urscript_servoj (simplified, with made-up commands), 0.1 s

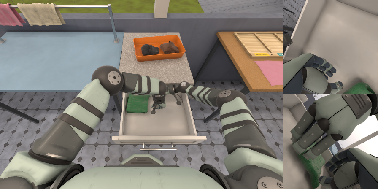R joints 75 26 42 54 -36 -44 -101, 543 -83 801, 15 48 -86, -7 88 47, 22, tips 13 22 104, 18 57 105, 3 57 105, -11 57 102. L joints 97 -18 47 71 41 -8 -86, 460 -83 802, 16 48 -86, -8 88 47, 23, tips 13 -22 105, 17 -56 105, 4 -57 105, -10 -57 102. Torso joints 756. Base. Head 0 57. Camera 125 -2 1475, 54 0 -84, 0 -100 0
right: servoj([1.3163, 0.4521, 0.7261, 0.9511, -0.6342, -0.7744, -1.7665])
right: rq_move(185)
right: set_thumb([0.013, 0.022, 0.104])
right: set_index([0.018, 0.057, 0.105])
right: set_middle([0.003, 0.057, 0.105])
right: set_ring([-0.011, 0.057, 0.102])
left: servoj([1.6852, -0.3166, 0.8255, 1.2346, 0.7111, -0.1454, -1.4973])
left: rq_move(184)
left: set_thumb([0.013, -0.022, 0.105])
left: set_index([0.017, -0.056, 0.105])
left: set_middle([0.004, -0.057, 0.105])
left: set_ring([-0.010, -0.057, 0.102])
set_torso([0.756])
set_base([0.000, 0.000, 0.0000])
set_head([-0.0003, 0.9999])

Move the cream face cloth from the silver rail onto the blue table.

right: servoj([1.3292, 0.4575, 0.7204, 0.9643, -0.6340, -0.7722, -1.7640])
right: rq_move(169)
right: set_thumb([0.013, 0.018, 0.104])
right: set_index([0.018, 0.060, 0.105])
right: set_middle([0.003, 0.061, 0.105])
right: set_ring([-0.011, 0.061, 0.102])
left: servoj([1.6974, -0.2992, 0.8346, 1.2561, 0.7072, -0.1505, -1.4964])
left: rq_move(173)
left: set_thumb([0.012, -0.020, 0.105])
left: set_index([0.017, -0.059, 0.105])
left: set_middle([0.004, -0.060, 0.105])
left: set_ring([-0.010, -0.060, 0.102])
